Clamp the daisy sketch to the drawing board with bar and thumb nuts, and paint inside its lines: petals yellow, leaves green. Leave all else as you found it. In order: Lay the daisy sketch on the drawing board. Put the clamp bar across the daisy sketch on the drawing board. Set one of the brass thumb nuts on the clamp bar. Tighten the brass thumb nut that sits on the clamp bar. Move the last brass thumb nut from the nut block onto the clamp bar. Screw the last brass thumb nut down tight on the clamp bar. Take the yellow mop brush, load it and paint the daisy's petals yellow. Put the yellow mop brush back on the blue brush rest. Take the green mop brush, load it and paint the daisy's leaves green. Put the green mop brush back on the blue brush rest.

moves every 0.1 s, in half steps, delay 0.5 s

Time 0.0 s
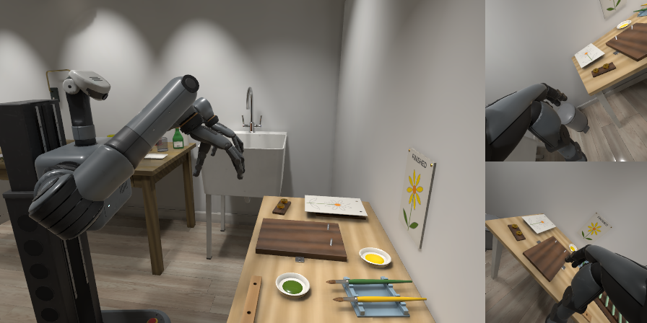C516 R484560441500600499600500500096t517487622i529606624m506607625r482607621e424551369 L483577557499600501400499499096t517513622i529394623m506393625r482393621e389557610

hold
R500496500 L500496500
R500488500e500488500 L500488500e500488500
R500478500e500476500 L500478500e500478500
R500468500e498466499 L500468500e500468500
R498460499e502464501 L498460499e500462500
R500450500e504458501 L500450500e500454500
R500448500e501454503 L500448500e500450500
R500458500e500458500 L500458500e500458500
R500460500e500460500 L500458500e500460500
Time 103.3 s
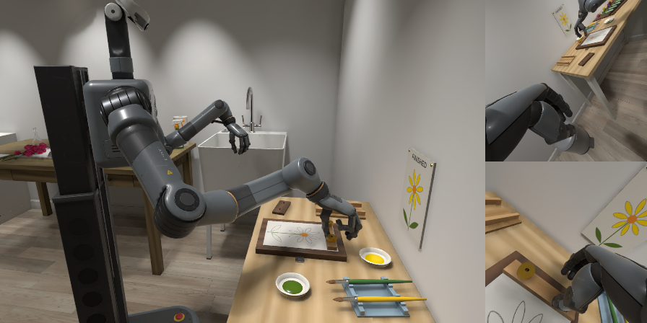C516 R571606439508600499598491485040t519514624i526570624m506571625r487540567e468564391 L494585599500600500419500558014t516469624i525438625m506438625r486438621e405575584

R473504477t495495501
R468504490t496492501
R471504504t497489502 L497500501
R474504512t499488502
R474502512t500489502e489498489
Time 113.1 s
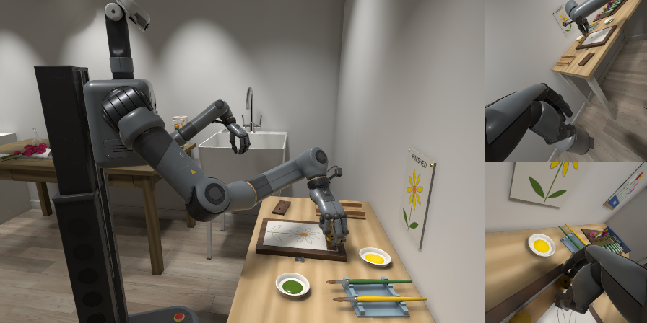C516 R563607436500600500524500403040t517518623i526575624m506575625r487540566e479570417 L494585599500600500419500558014t516469624i525438625m506438625r486438621e405575584

R491460434499508502500i500496500m500495500e478526545
R491462411500512500500t500504500i500496500m500496500e487512512
R493472401498514499500t500499500i500501500m500499500e494504487
R499478397498514499500t500505500i500498500m500497499r500500499
R503484396499512502500t500501500m500499500r500500501
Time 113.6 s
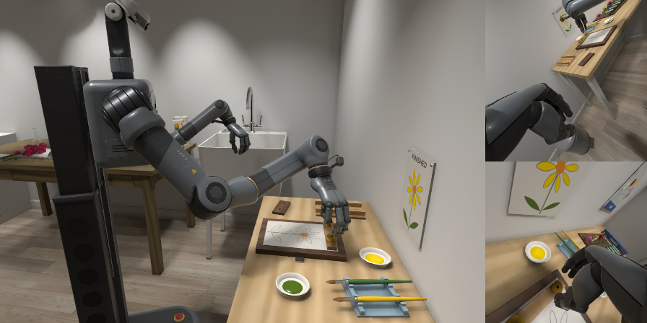C516 R564596435500600501524500403038t517519623i526574624m506574625r487540566e478572424 L494585599500600500419500558014t516469624i525438625m506438625r486438621e405575584

R511492399499512502500t500503500i500498500m500498500r500499500
R517498399498514499500t501510498i500495499m500496499r500500498
R520502403499514497500t500500501i500499500m500501500r500500501
R520504407500512500500i500501500r500500501
R516504429500508500500t499495501
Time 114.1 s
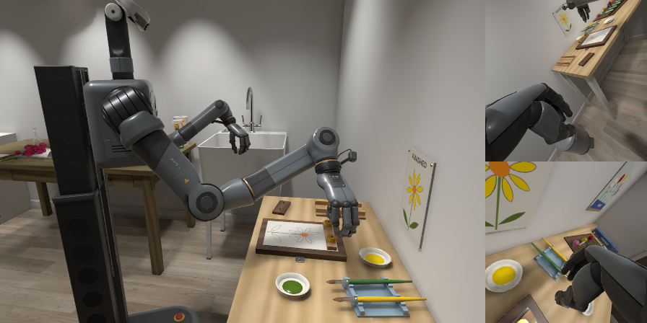C516 R562588410500600500512500401029t517524623i526571624m506568624r487541566e477573421 L494585599500600500419500558014t516469624i525438625m506438625r486438621e405575584

R512502451498506499500t500498500
R507500477
hold
R500500500
hold
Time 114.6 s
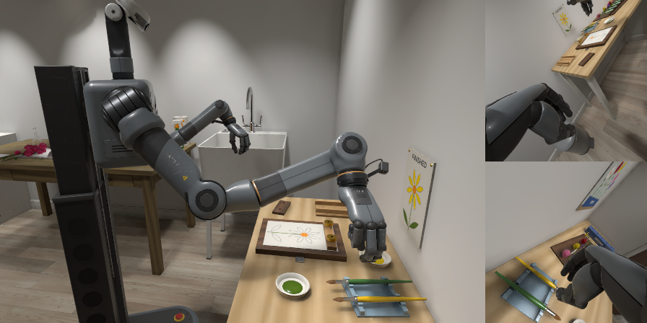C516 R567588383499600501501501400026t517526624i525568624m506568624r487540567e481566413 L495585599500600500419500558014t516469624i525438625m506438625r486438621e405575584

R500504500
R503522503
R505542504
R507556505
R509560505501500498500
R509556505
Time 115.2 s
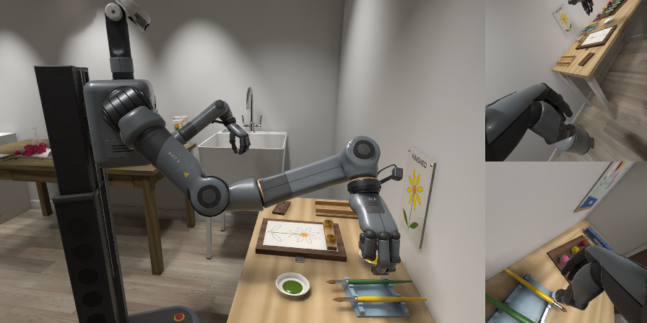C516 R568588379500600500499500400028t517525624i526569624m506569624r487540567e482565412 L494585599500600500419500558014t516469624i525438625m506438625r486438621e405575584

R505548504
R503538503
R501528503
R500524500
R500522500
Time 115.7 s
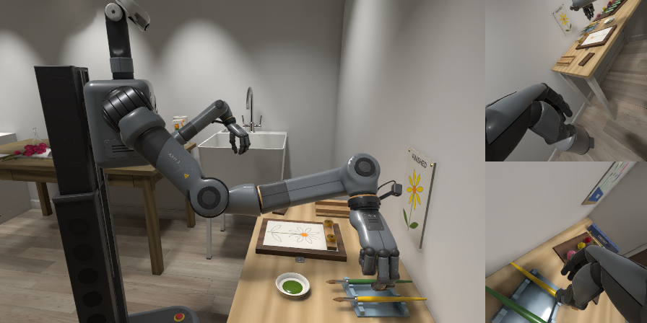C516 R570599380500600500499500400028t517525624i526569624m506569624r487540567e481567414 L494585599500600500419500558014t516469624i525438625m506438625r486438621e405575584

R500514500
hold
hold
Rt500504500i500499500m500498500
Rt500506500i500496500m500495500
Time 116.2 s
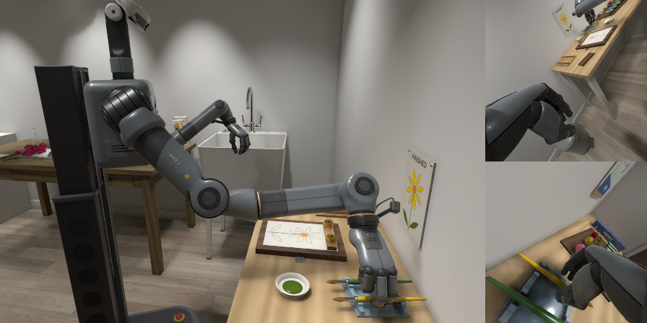C516 R571610380500600500499500400028t517525624i526569624m506569624r487540567e481568416 L494585599500600500419500558014t516469624i525438625m506438625r486438621e405575584

hold
Rt500505500i500496500m500495500
Rt500504500i500496500m500495500
Rt500504500i500496500m500495500
Rt500505500i500496500m500495500
Rt500505500i500496500m500495500
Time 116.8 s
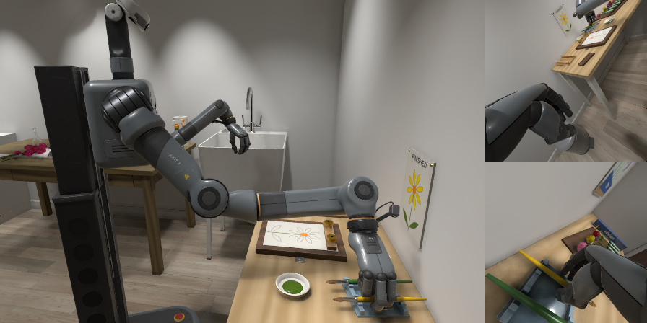C516 R571611381500600500499500400021t517529624i525567624m506566624r487540567e481568416 L494585599500600500419500558014t516469624i525438625m506438625r486438621e405575584

Rt500500499i500496500m500500499
Rt500502499i500501500m500499499
Rt501509497i500498499m500496498r500500499
Rt501516495i500495498m500493497r500500497
Rt502518494i499492497m500491496
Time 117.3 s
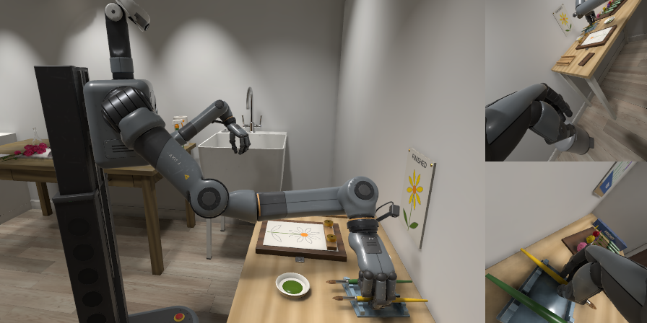C516 R571611380500600500499500400010t517534624i525561624m506559625r487540567e481568416 L494585599500600500419500558014t516469624i525438625m506438625r486438621e405575584

R500490500r500500497
R500480500r500500497
R498476499r500500497e500496489
R496476499r500500497
R494468500
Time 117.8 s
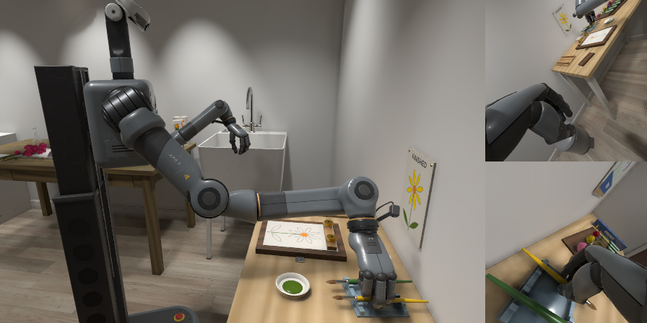C516 R571611380500600500499500400007t517536623i525560624m506559624r487540566e481568416 L494585599500600500419500558014t516469624i525438625m506438625r486438621e405575584

R489456502r500500497
R483444504
R481438504
R484448502r500501499
R489462502
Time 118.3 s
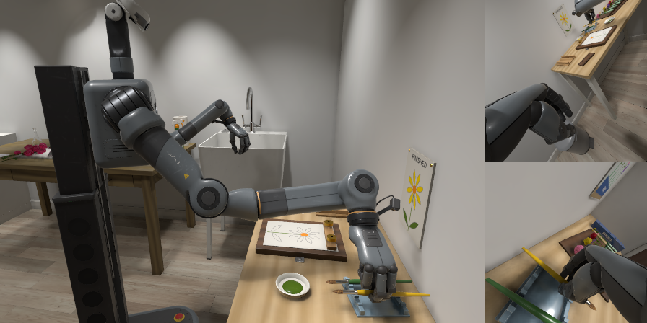C516 R570606380500600500499500400006t517536623i525560624m506559624r487540560e480567414 L494585599500600500419500558014t516469624i525438625m506438625r486438621e405575584

R494480500
Rr500501499
hold
hold
R509482516503496499500
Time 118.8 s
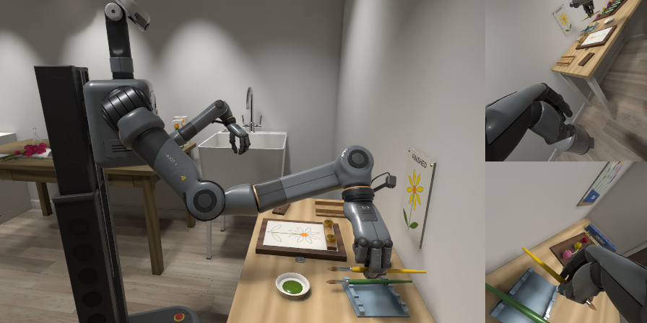C516 R566592381501600500499500400006t517536623i525560624m506559624r487541558e479568412 L494585599500600500419500558014t516469624i525438625m506438625r486438621e405575584

R517466534504492495500
R517470539509484488500
R515482534515478484500
R513490528518476481500
R512492526518474481500
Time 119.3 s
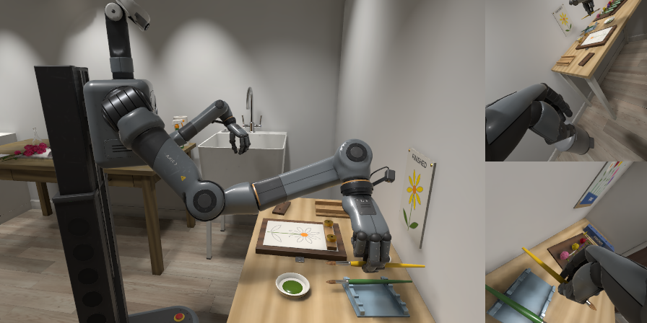C516 R566589383501600501500501400006t517536623i525560624m506559624r487542557e480567413 L494585599500600500419500558014t516469624i525438625m506438625r486438621e405575584

R510494525516474480500
R512494526516476480500
R512496526516476480500
R512496526518474481500
R512498524517474483500
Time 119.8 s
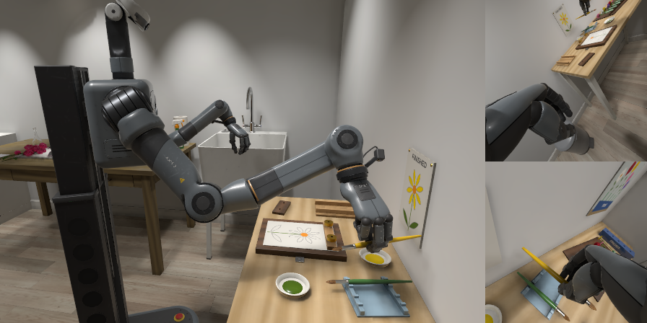C516 R571583391512598513518511402006t517536623i525560624m506559624r487542557e478570414 L494585599500600500419500558014t516469624i525438625m506438625r486438621e405575584

R514496525515476482500e482512495
R513498527516476480500
R512500524518474481500
R512500526518474481500
R512502524516476480500
